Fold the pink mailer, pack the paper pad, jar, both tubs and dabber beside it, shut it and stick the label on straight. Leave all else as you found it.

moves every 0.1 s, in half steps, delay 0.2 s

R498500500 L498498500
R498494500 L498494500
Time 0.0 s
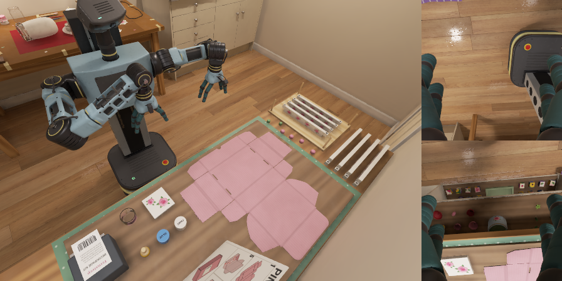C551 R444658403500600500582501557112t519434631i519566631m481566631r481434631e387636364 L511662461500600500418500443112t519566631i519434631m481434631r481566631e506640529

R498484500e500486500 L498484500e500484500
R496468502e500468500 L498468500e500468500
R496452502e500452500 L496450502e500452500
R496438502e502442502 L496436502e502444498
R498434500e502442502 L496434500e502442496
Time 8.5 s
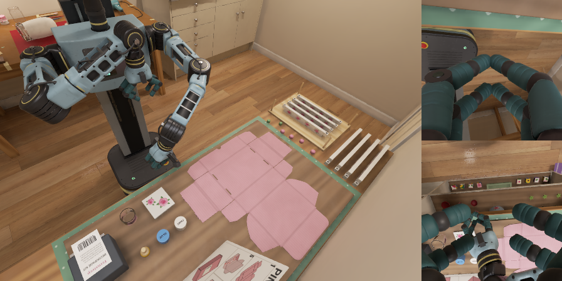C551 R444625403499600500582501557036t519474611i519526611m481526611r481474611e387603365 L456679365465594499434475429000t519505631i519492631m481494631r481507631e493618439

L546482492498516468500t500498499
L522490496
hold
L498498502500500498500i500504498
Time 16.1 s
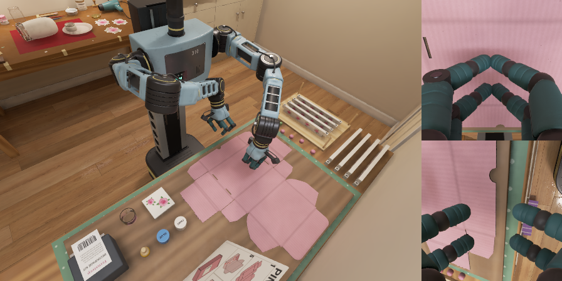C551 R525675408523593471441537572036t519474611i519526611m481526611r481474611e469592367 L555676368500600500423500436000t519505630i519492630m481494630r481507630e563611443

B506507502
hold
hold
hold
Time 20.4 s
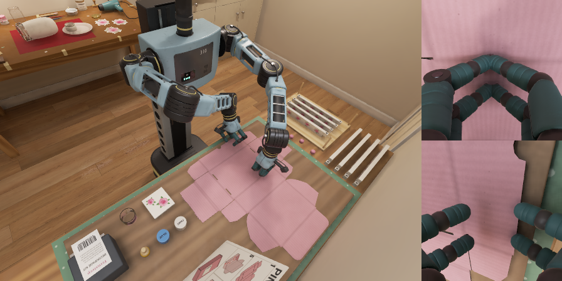C551 R537690405523593472441537572038t519474611i519528612m481528612r481474611e483601368 L565689367501600500423500436000t519503629i519494629m481495629r481505629e567618441

R514462480
R518464474i500497497m500497497
R520466474i500498498m500498498
R518468476i500499500m500499500
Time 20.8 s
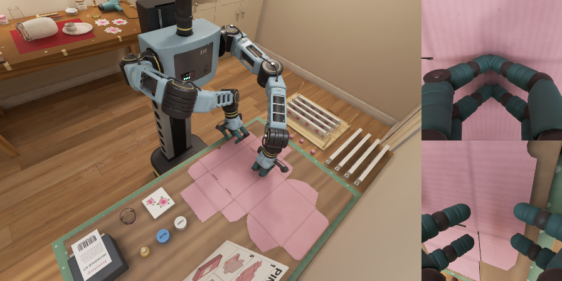C551 R539684403524593472441537572037t519474611i519527611m481527611r481474611e482597368 L565689367501600500423500436000t519503629i519494629m481495629r481505629e567618441

R514472480i500501501m500501501
R496480504
R474492530
R460530548
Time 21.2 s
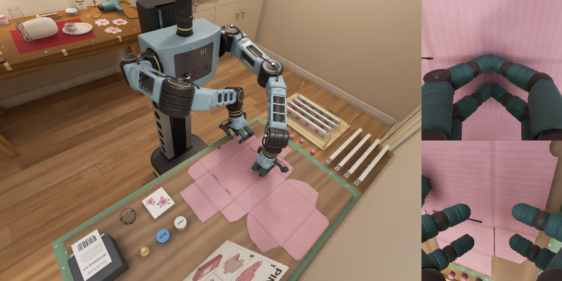C551 R542678399523593472441537572036t519474611i519526611m481526611r481474611e480595366 L565689367501600500423500436000t519503629i519494629m481495629r481505629e568618441

R460564548
R472562534500500500500
R484538518
hold
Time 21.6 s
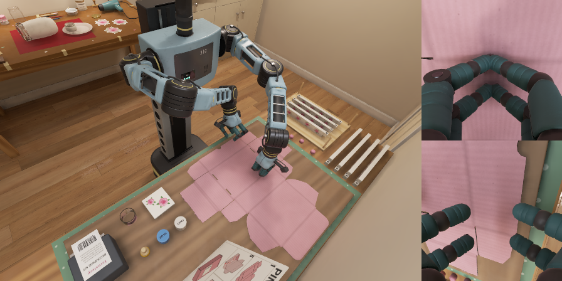C551 R536684406524593471441537572037t519474611i519526611m481526611r481474611e482596368 L565689367501600500423500436000t519503629i519494629m481495629r481505629e568618441

hold
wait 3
R500500496
R502502494
R502502494
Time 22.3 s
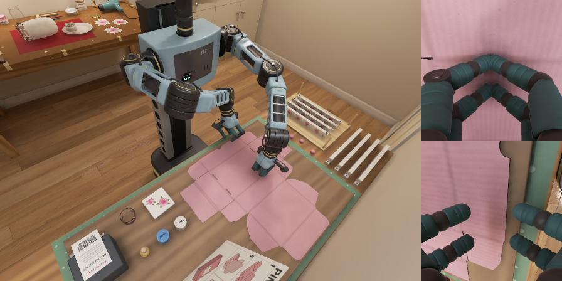C551 R535687408524593471441537572037t519474611i519526611m481526611r481474611e483599369 L565689367501600500423500436000t519503629i519494629m481495629r481505629e568618441

hold
hold
hold
R502512494
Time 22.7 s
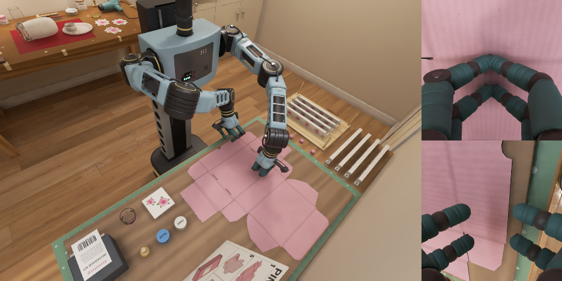C551 R535687407524593471441537572037t519474611i519526611m481526611r481474611e483599368 L565689367501600500423500436000t519503629i519494629m481495629r481505629e568618441

R504524490
R506530490e508510506
R506526490e506508504
R506516490
R508508488
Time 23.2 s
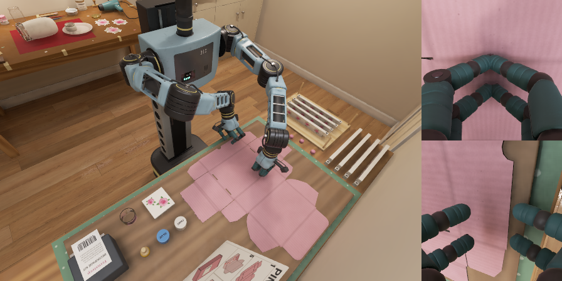C551 R536690406524593471441537572037t519474611i519526611m481526611r481474611e484601369 L565689367501600500423500436000t519503629i519494629m481495629r481505629e568618441

R510502486
R510502484
R508500486
R508498486
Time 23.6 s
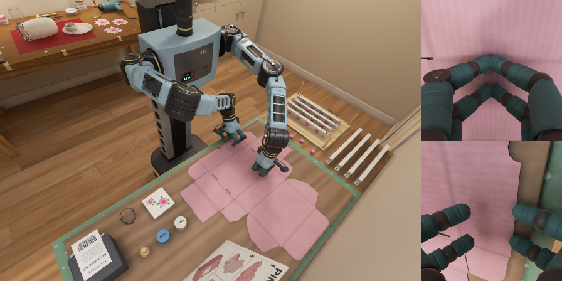C551 R537692405524593471441537572037t519474611i519526611m481526611r481474611e484601369 L565689367501600500423500436000t519503629i519494629m481495629r481505629e568618441

R508494488 L496526502
R508486488i500499499m500499499
R508478488
R510470486
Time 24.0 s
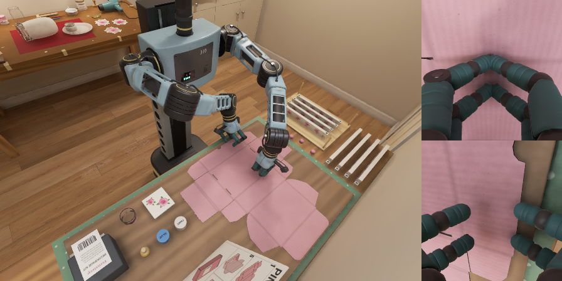C551 R537691404523593472441537572038t519474611i519528612m481528612r481474611e483601368 L565689367501600500423500436000t519503629i519494629m481495629r481505629e567618441

R514466482i500497497m500497497
R516462476
R522464472i500496496m500496496
R526466466
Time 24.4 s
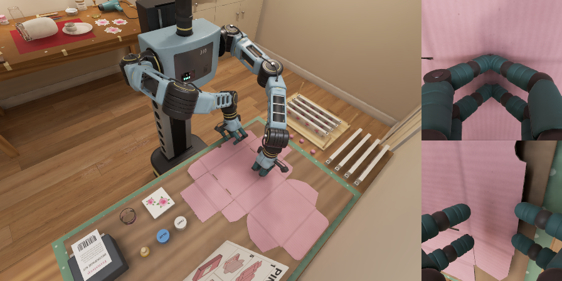C551 R538686404523593472441537572039t519474611i519529613m481529613r481474611e482598368 L565689367501600500423500436000t519503629i519494629m481496629r481505629e567618441

R528470462i500496496m500496496
R526478466 L496528502
R506486490i500498498m500498498
R482500520
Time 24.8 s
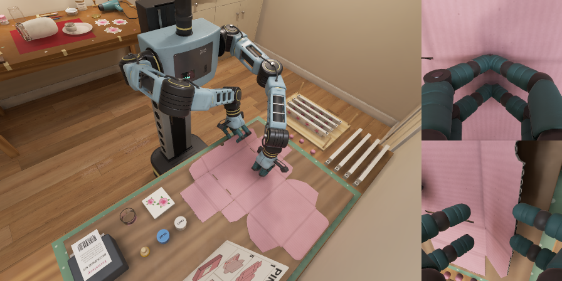C551 R540679401523593472440536572036t519474611i519526610m481526610r481474611e480595367 L565689367501600499423500436000t519503629i519494629m481496629r481505629e567618441

R464534542i500501501m500501501e518506514
R460562548i500502502m500502502
R470560534 L498526502
R486536516i500502502m500502502
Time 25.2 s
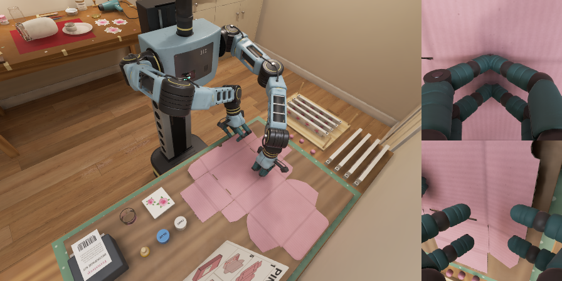C551 R539679403524593471441537572034t519474611i519524608m481524608r481474611e480594367 L565689367501600500423500436000t519503629i519494629m481496629r481505629e568618441

R494514506m500501501
hold
hold
hold
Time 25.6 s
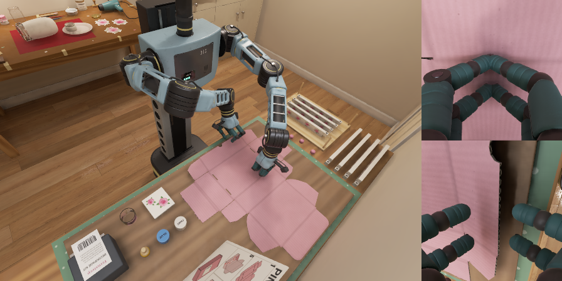C551 R535687407524593471441538572036t519474611i519526610m481526610r481474611e483598369 L565689367500600500423500436000t519503629i519494629m481496629r481505629e568618441

R508516488
R516530478
R524528468
R526512466t500501500i500499500m500499500r500501500
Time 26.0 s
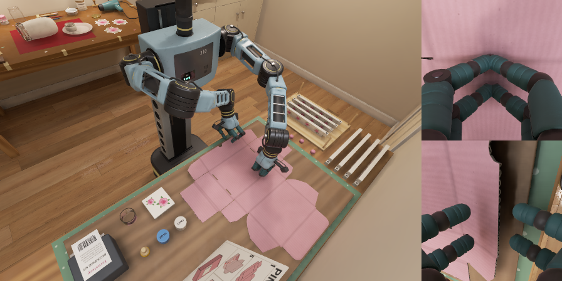C551 R535688407524593471441537571037t519474611i519526611m481526611r481474611e483598369 L565689367500600500423500436000t519503629i519494629m481496629r481505629e568618441

R524484468496500498500i500499499
R522462472494500494500t500501500i500499500
R524448470488500490500t500504498i500493497m500493497r500506497
R528446464484500488500t500509495i500486493m500486493r500513493
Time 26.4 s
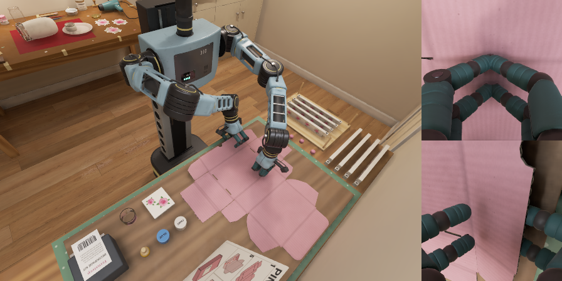C551 R539689401524592470441538571036t519474611i519526611m481526611r481474611e483600368 L565689367500600500423500436000t519503629i519494629m481496629r481505629e568618441

R536452454480500484500t500513492i500480487m500480487r500519488e496468504
R544462446478500482500i500482487m500482487r500516489e500476506
R548478440474500478500t500506496i500488492m500488492r500508495e508484512 L496526502
R548496440472500478500t500501498i500498500m500498500r500499502
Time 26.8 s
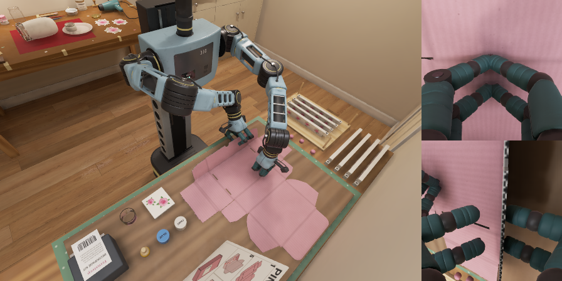C551 R543681396530588464444547568019t519482607i519518607m481517607r481485605e482595368 L565689367500600500423500436000t519503629i519494629m481496629r481505629e567618441

R544516444476500480500t500498503i500507508m500507508r500492508
R538534452484500486500i500510510m500510510r500492508 Lr500463471
R532556460492500492500i500511510m500510510
R526568466i500508507m500508507
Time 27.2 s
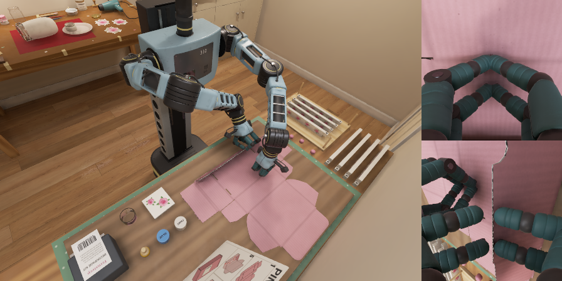C551 R553680386541577450451564559011t519485607i519512605m481512605r481488606e483594370 L565689367501600500423500436000t519503629i519494629m481496629r481505629e568618441

R518560474i500508507m500508507
R512540480i500511510m500511510
R502502494502500502500i500515513m500515513 L502528498
R488466510506500506500i500517515m500517515e488466496 L502530496
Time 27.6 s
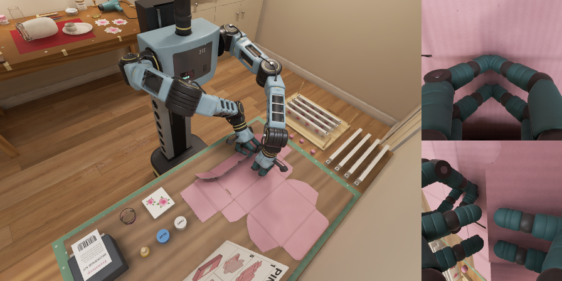C551 R555685383543574448453567557009t519484609i519509602m481509602r481484609e485599371 L564689367501600499423500436000t519503629i519494629m481496629r481505629e567618441

R476450526514500512500i500518515m500518515e480454492
R466446538520500518500i500516510m500515510e476454490
R462444546522500520500i500509504m500509504e474458490 L504528498
R460440548522500518500i500503501m500503501e474460492
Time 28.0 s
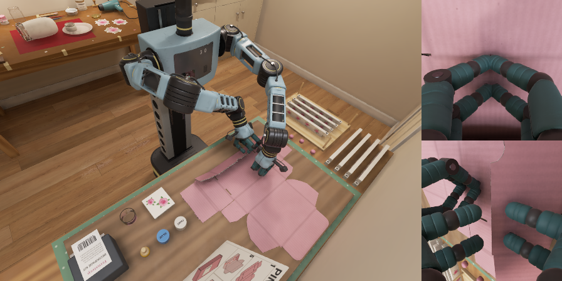C551 R552679386540578452450562560023t519484609i519523615m481523615r481484609e484595370 L564689367500600500423500436000t519503629i519494629m481496629r481505629e568618441

R472436536i500492495m500498498 L504526498
R484438520i500489493m500494496
R496456506504500504500i500489493m500490494
R500478500m500491494
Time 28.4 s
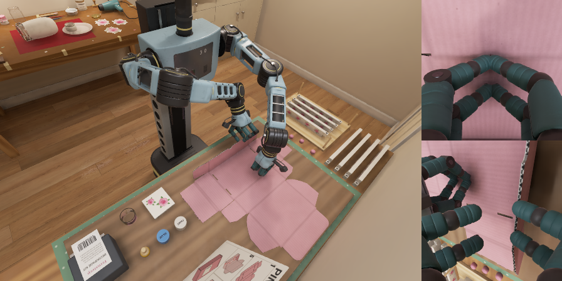C551 R546669393533586460445552566025t519484609i519525615m481527616r481484609e479588368 L564689367500600500423500436000t519503629i519494629m481496629r481505629e568618441

hold
Rm500496497
hold
hold
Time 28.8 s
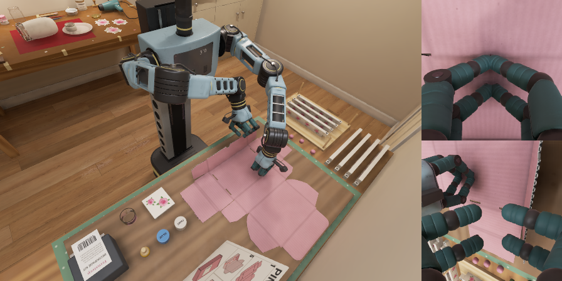C551 R546664394532586461445550567016t519484609i519516610m481518610r481484609e477586368 L564689367500600500423500436000t519503629i519494629m481496629r481505629e568618441

hold
hold
R504504496
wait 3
R492486462500478502500t500494500i500506500m500506500r500494500
R484474426502454504500t500490501i500510501m500510501r500490501
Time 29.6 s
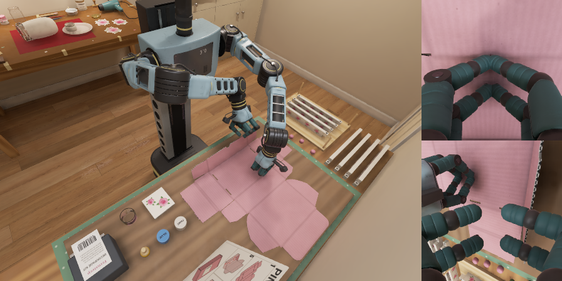C551 R546665394532587461445550567016t519484609i519516610m481516609r481484609e477586368 L564689367500600500423500436000t519503629i519494629m481496629r481505629e568618441

R472480386502434506500
R467500368502426508500t500495501m500506501
R467514362502424508500m500503501e366522447
R469520362500426508500e382530462
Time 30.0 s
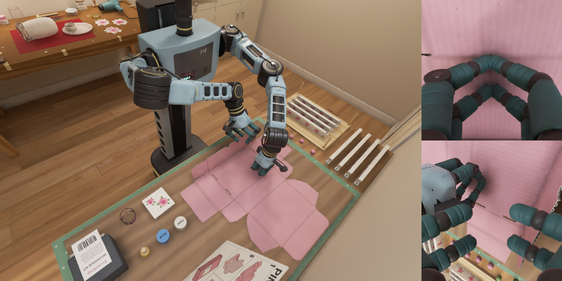C551 R544661385537587469431549554032t519476610i519524610m481524610r481476610e466584361 L564689367500600500423500436000t519503629i519494629m481496629r481505629e568618441

R469522360500424506500e400538472
R467524358500424506500
R467526358500424506500
R469526362500426506500
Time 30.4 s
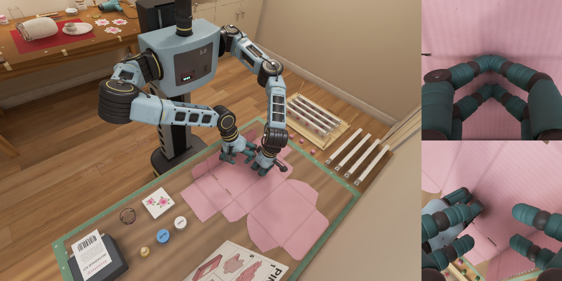C551 R537664359543590490411544514036t519474610i519526610m481526611r481474610e445589353 L564689367500600500423500436000t519503629i519494629m481496629r481505629e568618441

R471528366500426506500
R472530372500428506500
R476548382500428506500
R480564400500430506500
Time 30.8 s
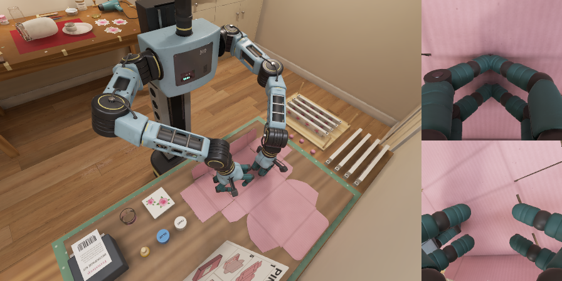C551 R532668336539592509412540476036t519474610i519526610m481526611r481474610e438599350 L564689367500600500423500436000t519503629i519494629m481496629r481505629e568618441

R488564434500446504500
R494550466500464502500
R500530486498482502500
R502516494
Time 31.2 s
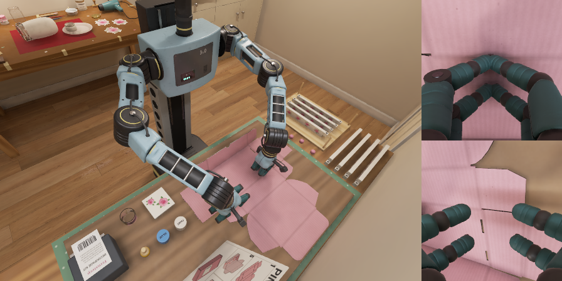C551 R528677322531592523425539446036t519474610i519526610m481526611r481474610e449609351 L564689367500600500423500436000t518503629i519494629m481496629r481505629e568618441

hold
hold
hold
hold
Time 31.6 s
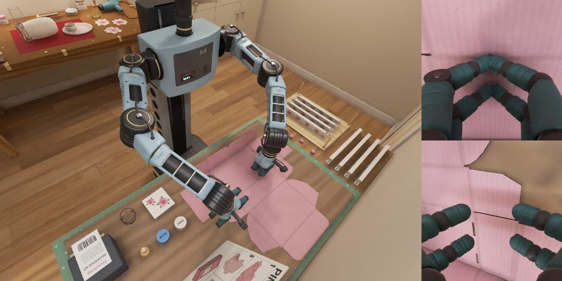C551 R528680321529593524428538441036t519474610i519526610m481526611r481474610e452612352 L564689367500600500423500436000t519503629i519494629m481496629r481505629e568618441

R502522496
R502542496500498500500
R502556494
R504558494
R504548494
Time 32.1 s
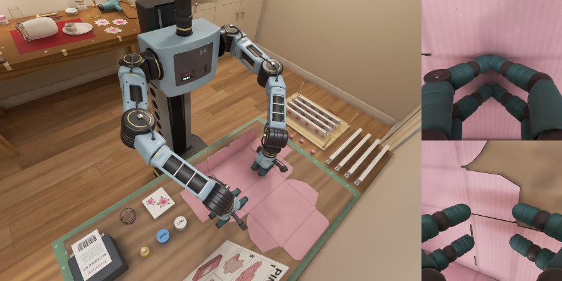C551 R528683321529593524428537441036t519474610i519526610m481526611r481474610e453613352 L564689367500600500423500436000t519503629i519494629m481496629r481505629e568618441

R504536498
R508520502
R512512506
R516506508
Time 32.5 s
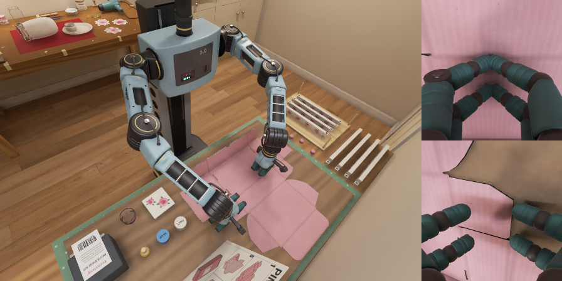C551 R528691320529593524429538441036t519474610i519526610m481526611r481474610e456618353 L564689367500600500423500436000t518503629i519494629m481496629r481505629e568618441

R516504510
R514502508
R514500508 Lm500537470
R512494506
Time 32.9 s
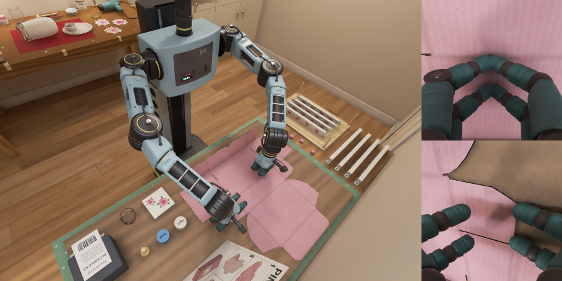C551 R529691321529593523428537441036t519474610i519526611m481526611r481474610e457618353 L564689367500600500423500436000t519503629i519494629m481495629r481504629e568618441

R512488506
R514478508
R516470510
R520466514i500498498m500498498
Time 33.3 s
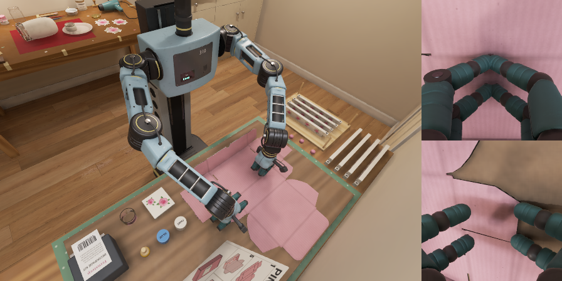C551 R529690321529593523428537441038t519474610i519528612m481528612r481474610e457618353 L564689367501600500423501436000t519503629i519494629m481495629r481504629e568618441

R524466516
R528466520i500497497m500497497
R534468524
R536474528
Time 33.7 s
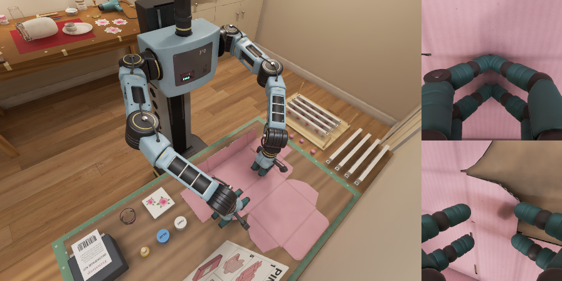C551 R530684322529593523428537441038t519474610i519528612m481528612r481474610e456615353 L564689367501600500423501436000t519503629i519494629m481495629r481504629e568618441

R532482524
R508492504
R478504480i500501502m500501502
R458540462i500502502m500502502
